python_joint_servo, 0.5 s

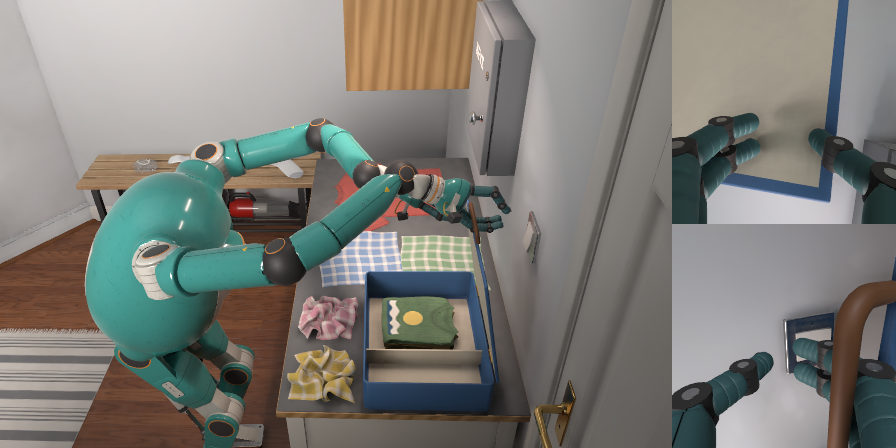R joints 125 49 -74 62 57 -57 -130, 808 -152 427, 91 1 -42, -42 0 -91, 16, tips 0 -17 145, 12 15 146, -12 15 146. L joints 118 40 -74 83 -146 66 171, 741 -5 345, 94 -10 -33, 8 99 -10, 39, tips 0 29 145, 12 -28 146, -12 -27 146. Torso joints 420. Base. Camera 553 -1212 1187, -7 80 -59, 100 6 -4
right.servo_j([2.175, 0.859, -1.290, 1.075, 0.993, -1.001, -2.273])
right.gripper.move(0.016)
right.move_thumb(0.000, -0.017, 0.145)
right.move_index(0.012, 0.015, 0.146)
right.move_middle(-0.012, 0.015, 0.146)
left.servo_j([2.056, 0.701, -1.285, 1.440, -2.550, 1.152, 2.987])
left.gripper.move(0.039)
left.move_thumb(0.000, 0.029, 0.145)
left.move_index(0.012, -0.028, 0.146)
left.move_middle(-0.012, -0.027, 0.146)
torso.move(0.420)
base.move(0.000, 0.000, 0.000)

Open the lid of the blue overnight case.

right.servo_j([2.176, 0.856, -1.290, 1.068, 0.994, -1.000, -2.276])
right.gripper.move(0.028)
right.move_thumb(0.000, -0.021, 0.145)
right.move_index(0.012, 0.025, 0.147)
right.move_middle(-0.012, 0.023, 0.147)
left.servo_j([2.064, 0.688, -1.298, 1.388, -2.536, 1.118, 2.922])
left.gripper.move(0.041)
left.move_thumb(0.000, 0.029, 0.146)
left.move_index(0.012, -0.028, 0.147)
left.move_middle(-0.012, -0.029, 0.147)
